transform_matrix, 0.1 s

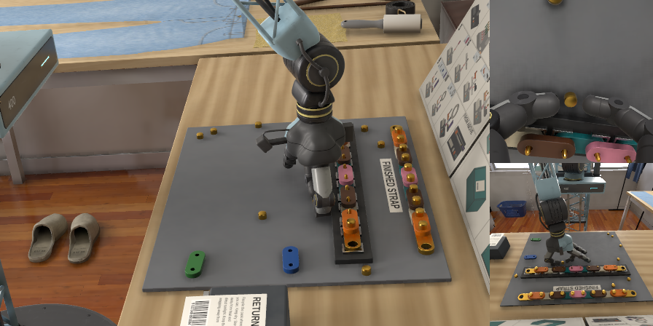R 700 -76 775, -2 7 -100, -18 98 7, 24, tips 0 -25 158, 30 125 157, 0 22 160, -30 124 157. Camera 714 -1305 1512, -10 88 -47, 99 6 -9
matrix: -0.983 -0.181 -0.021 0.700 -0.182 0.981 0.066 -0.076 0.009 0.069 -0.998 0.775; gripper: 0.024; thumb: 0.000 -0.025 0.158; index: 0.030 0.125 0.157; middle: 0.000 0.022 0.160; ring: -0.030 0.124 0.157

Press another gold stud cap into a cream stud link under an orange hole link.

matrix: -0.983 -0.181 -0.019 0.701 -0.182 0.981 0.066 -0.076 0.006 0.068 -0.998 0.775; gripper: 0.022; thumb: 0.000 -0.023 0.158; middle: 0.000 0.020 0.160
